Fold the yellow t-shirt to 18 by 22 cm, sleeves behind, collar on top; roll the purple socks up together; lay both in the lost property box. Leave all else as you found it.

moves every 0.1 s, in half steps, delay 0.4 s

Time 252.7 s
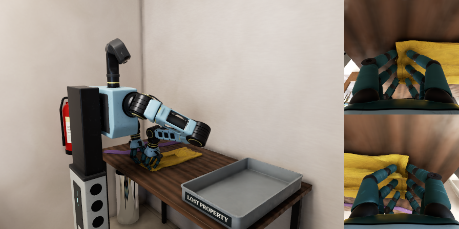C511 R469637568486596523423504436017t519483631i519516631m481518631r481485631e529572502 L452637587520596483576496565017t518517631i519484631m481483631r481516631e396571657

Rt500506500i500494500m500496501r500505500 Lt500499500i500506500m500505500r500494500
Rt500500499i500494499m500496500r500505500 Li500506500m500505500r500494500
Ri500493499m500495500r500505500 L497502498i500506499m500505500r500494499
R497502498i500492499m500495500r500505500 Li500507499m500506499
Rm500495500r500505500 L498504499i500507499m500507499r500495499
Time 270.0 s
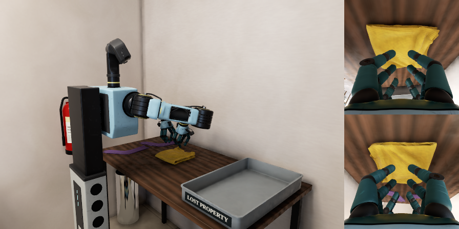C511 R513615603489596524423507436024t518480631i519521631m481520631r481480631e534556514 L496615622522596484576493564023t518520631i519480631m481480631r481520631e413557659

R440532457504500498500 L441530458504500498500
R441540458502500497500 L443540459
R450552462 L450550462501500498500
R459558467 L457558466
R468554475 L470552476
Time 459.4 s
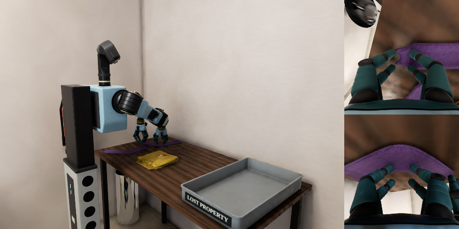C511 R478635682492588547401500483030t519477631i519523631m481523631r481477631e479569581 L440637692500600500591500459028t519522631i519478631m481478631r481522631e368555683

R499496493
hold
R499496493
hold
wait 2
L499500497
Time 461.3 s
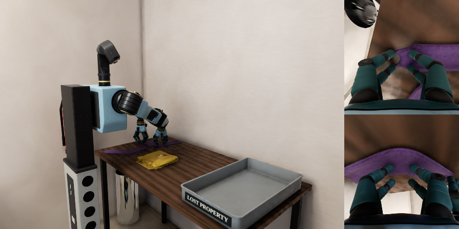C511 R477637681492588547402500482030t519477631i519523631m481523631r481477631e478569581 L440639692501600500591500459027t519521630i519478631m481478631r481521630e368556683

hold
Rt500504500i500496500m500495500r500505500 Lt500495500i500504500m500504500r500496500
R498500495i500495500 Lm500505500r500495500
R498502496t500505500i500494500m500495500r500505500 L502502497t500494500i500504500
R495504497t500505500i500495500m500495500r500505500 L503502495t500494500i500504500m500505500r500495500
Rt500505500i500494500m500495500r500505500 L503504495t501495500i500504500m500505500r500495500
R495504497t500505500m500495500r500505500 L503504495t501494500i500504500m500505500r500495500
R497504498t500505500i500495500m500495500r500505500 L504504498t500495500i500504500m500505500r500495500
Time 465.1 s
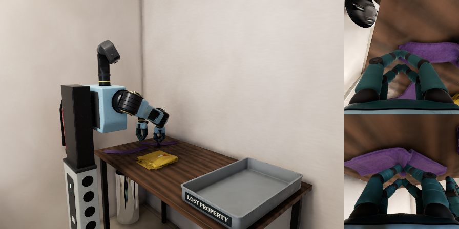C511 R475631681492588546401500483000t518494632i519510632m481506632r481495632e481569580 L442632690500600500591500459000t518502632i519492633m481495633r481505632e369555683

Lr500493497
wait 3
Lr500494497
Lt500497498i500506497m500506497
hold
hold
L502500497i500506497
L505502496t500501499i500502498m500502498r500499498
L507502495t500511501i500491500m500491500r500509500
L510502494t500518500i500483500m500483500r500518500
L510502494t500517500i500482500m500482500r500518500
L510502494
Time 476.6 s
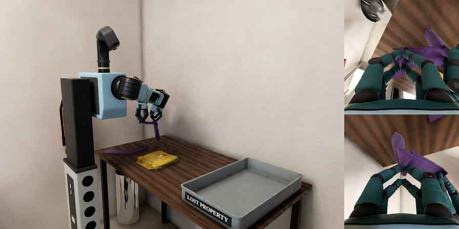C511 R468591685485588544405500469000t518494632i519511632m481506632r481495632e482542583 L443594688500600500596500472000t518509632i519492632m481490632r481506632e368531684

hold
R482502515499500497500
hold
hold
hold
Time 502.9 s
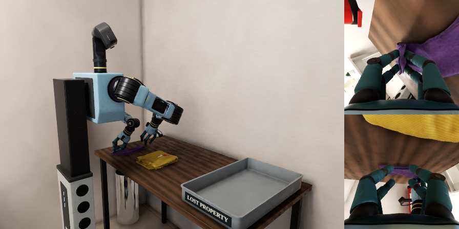C511 R457619628459587529442500418029t518477631i519523631m481523631r481477631e500556540 L406634635444582509581557486003t518509631i519490632m481490632r481510631e373552655

L509496496497502480500t500498498i500507495m500506495r500495496
L512494495497500473500t500507500i500495498m500494498r500506499
L512494495495500472500t500511501i500490499m500490499r500510500
L512496495494500469500t500511501i500489500m500489500r500511501
L512496495494502469500i500492500m500492500
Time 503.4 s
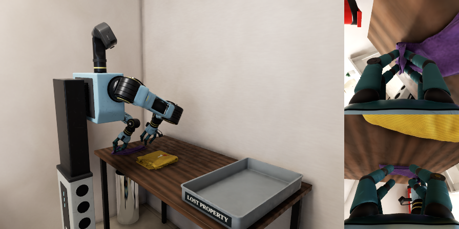C511 R457619628459587529442500418029t518477631i519523631m481523631r481477631e500556540 L406634635446583510582555485003t518509631i519490632m481490632r481510631e374553655

L512498495493500468500t500502500i500497500m500497500r500503500
L512498495493500468500
L512498495493500468500t500499500m500501500
L511498497494500469500
L506498497496500479500
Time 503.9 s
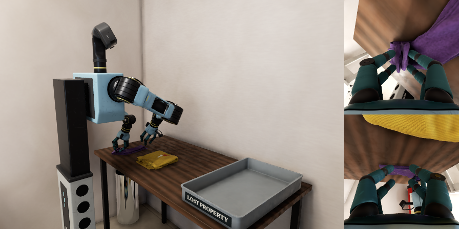C511 R457619628459587529442500418029t518477631i519523631m481523631r481477631e500556540 L409634634466594507592535483026t518521631i519480631m481479631r481520631e365549656

hold
hold
hold
L500494496500500496500
L500488496500500488500
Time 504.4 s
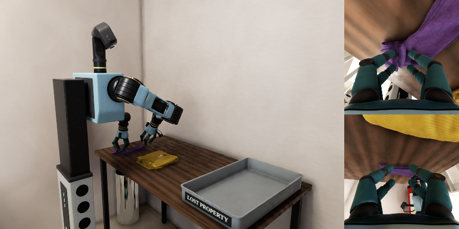C511 R457619628459587529442500418029t518477631i519523631m481523631r481477631e500556540 L412634634486599503597515482025t518520631i519479631m481480631r481520631e356544655

L499484497499500486500
L499482497497500485500
L499482497497500485500
L499482497496498486500
L499488497499498490500
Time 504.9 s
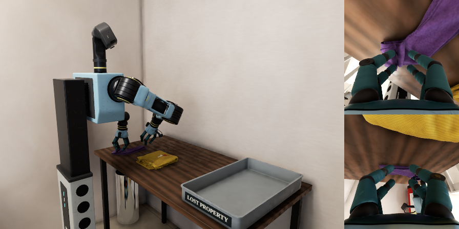C511 R457619628459587529442500418029t518477631i519523631m481523631r481477631e500556540 L412633634490599502598510482025t518520631i519479631m481480631r481520631e354543655

L499492497498500495500
hold
L501498498
hold
hold
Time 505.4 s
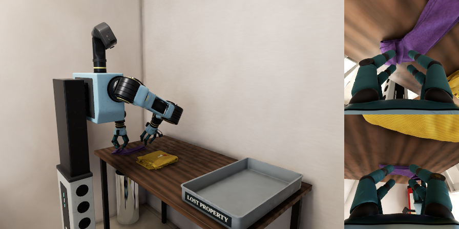C511 R457619628459587529442500418029t518477631i519523631m481523631r481477631e500556540 L412629634500600501599500483025t518520631i519479631m481480631r481520631e348538654

hold
L492500498499500497500t500502500i500498500m500497500r500502500
L485500498498500495500
L474500501499500490500
L466498504497500485500m500499500
L461498503497500480500
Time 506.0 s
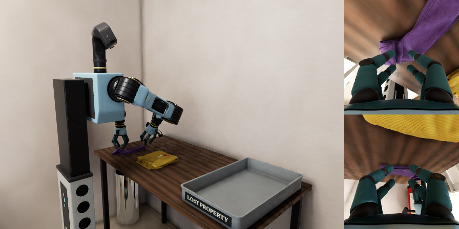C511 R457619628459587529442500418029t518477631i519523631m481523631r481477631e500556540 L413629634500600500598500482025t518520631i519479631m481480631r481520631e348538654

L461500503496500479500
L464508503495500476500
L468516505495500476500
L473524503495500476500
L481528501496500479500
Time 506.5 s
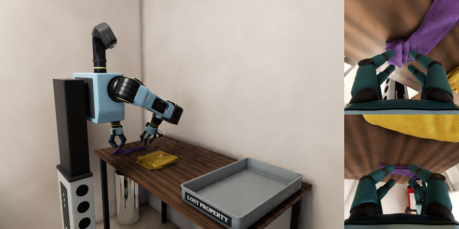C511 R457619628459587529442500418029t518477631i519523631m481523631r481477631e500556540 L407629634509600499598491482029t518522631i519478631m481477631r481522631e340532651

L488526500
L497520498499500493500
hold
hold
hold
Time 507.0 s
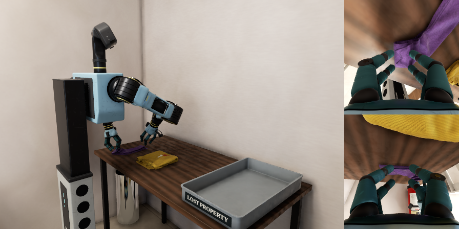C511 R457619628459587529442500418029t518477631i519523631m481523631r481477631e500556540 L401633635526596495595474483029t518522631i519477631m481477631r481522631e334526646

L499500497
L499502497
L499504497
L499506497
L499508497
L499508497
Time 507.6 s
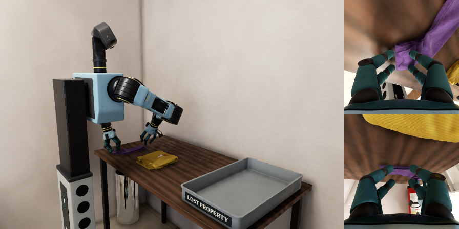C511 R457619628459587529442500418029t518477631i519523631m481523631r481477631e500556540 L401636635529596495594471483029t518522631i519477631m481477631r481522631e334527647

L499506497
L499504497
L499498497
hold
hold
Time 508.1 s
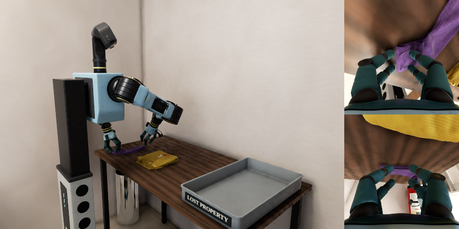C511 R457619628459587529442500418029t518477631i519523631m481523631r481477631e500556540 L401637635529596495594471483029t518522631i519478631m481478631r481522631e335528647

hold
Lt501500500
hold
L501500498t500495500i500504500m500504500r500496500
L504500498
Lt500495500i500505500m500504500
L505500496t500495500i500504500m500504500r500496500
L505500496t500495500i500504500m500504500r500496500
L505500496t500495500i500504500m500504500r500496500
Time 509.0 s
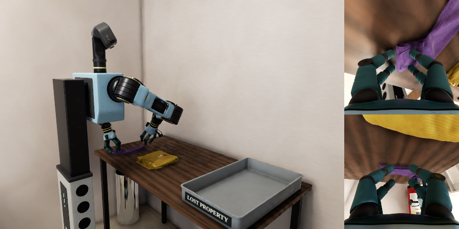C511 R457619628459587529442500418029t518477631i519523631m481523631r481477631e500556540 L401637635529596495594471483028t519522631i519478631m481478631r481522631e335528647

L504500498t500494499i500504500m500504500r500496500
L504500498t500494499i500505500m500504500r500496500
L505500496t500494500m500504500r500496500
L505500496i500505500m500505500r500496500
L505500496t500495500i500505500m500505500r500495500
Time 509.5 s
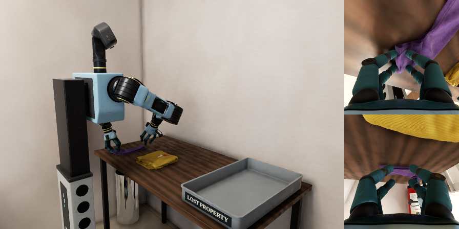C511 R457619628459587529442500418029t518477631i519523631m481523631r481477631e500556540 L402637635529596495594471483014t519514631i519484631m481484631r481516631e335528647

Lt500494500i500506500m500505500
Lt500493499i500507499m500506500r500501500
Lt500498499i500508499m500506500r500501500
L501502498i500504498m500507499
Lm500507499
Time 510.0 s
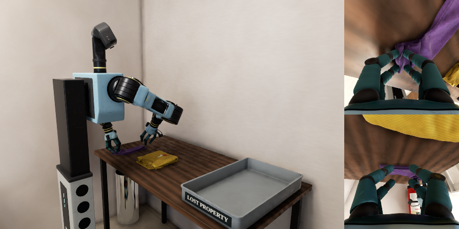C511 R457619628459587529442500418029t518477631i519523631m481523631r481477631e500556540 L403637635529596495594471483005t519509632i519488632m481488631r481512631e336529648

Lm500508499
Lt500494498i500510497m500507497r500493498
Lt500491496i500516494m500512494r500487495
Lt500487494i500521491m500517490r500481492
Li500521490r500481491
Li500520490
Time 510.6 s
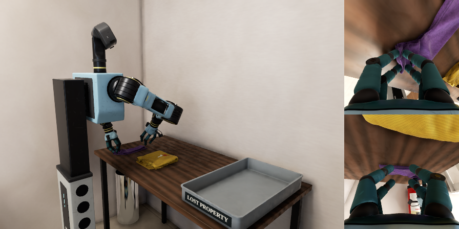C511 R457619628459587529442500418029t518477631i519523631m481523631r481477631e500556540 L403637635529596495594471483004t519508632i519488632m481494633r481515632e336529648

hold
Lr500482492
L499498497
L502496497502500505500
L505492496502498513500
L507486495504498521500
L509480496504500525500
L510476494505500528500
L511478493505500528500
L513478494507500529500
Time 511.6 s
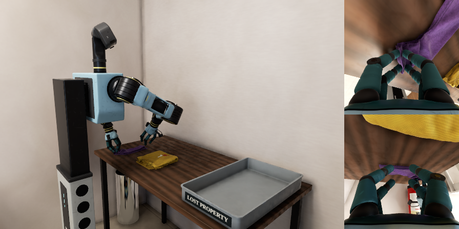C511 R457619628459587529442500418029t518477631i519523631m481523631r481477631e500556540 L403637635526596495595473483001t519508632i519490632m481495632r481513631e336529648

L515480494507500529500
L516482495507500529500
L517484494505500528500
L515488494505500524500
L510492494505500516500
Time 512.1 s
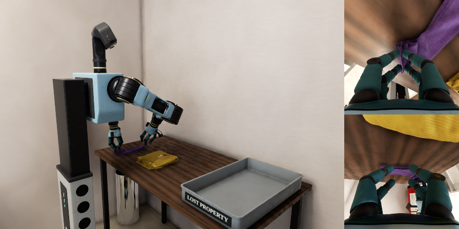C511 R457619628459587529442500418029t518477631i519523631m481523631r481477631e500556540 L405633635506600499598493483001t519508632i519490632m481495632r481513631e341533651

L506494497
hold
L499498497499500502500
hold
hold
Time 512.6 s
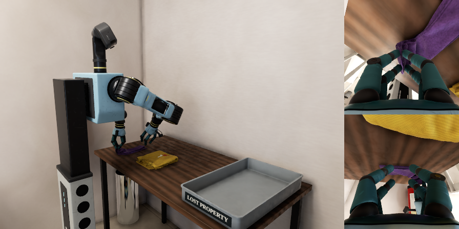C511 R457619628459587529442500418029t518477631i519523631m481523631r481477631e500556540 L408630634488599502598513483001t519508632i519490632m481495632r481513631e350540654

hold
hold
hold
L504498498502498505500
L506496497503496511500
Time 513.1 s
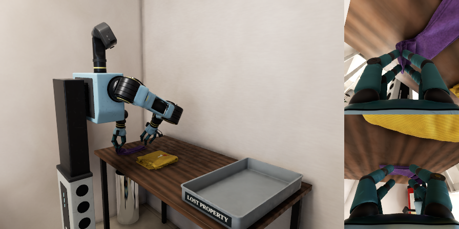C511 R457619628459587529442500418029t518477631i519523631m481523631r481477631e500556540 L408629634486599502598514483001t519508632i519490632m481495632r481513631e351540654

L514494496504494518500
L519494495505492524500
L524494495505492528500
L525496496505490528500
L524498498504490530500
L524502498504488530500
L526504499504488530500
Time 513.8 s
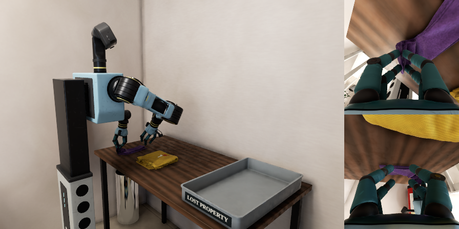C511 R457619628459587529442500418029t518477631i519523631m481523631r481477631e500556540 L410629634477597503596523487001t519508632i519490632m481495632r481513631e357544656

L526508499503488527500
L526510499502490524500
L524512498503494520500
L518512496501496514500
L511510497
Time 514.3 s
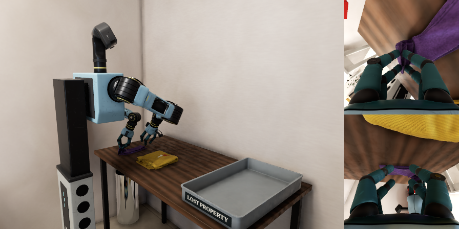C511 R457619628459587529442500418029t518477631i519523631m481523631r481477631e500556540 L415629634455589502589545495001t519507631i519490632m481494632r481512631e372551656

L506506497501500503500
hold
hold
hold
L499498497
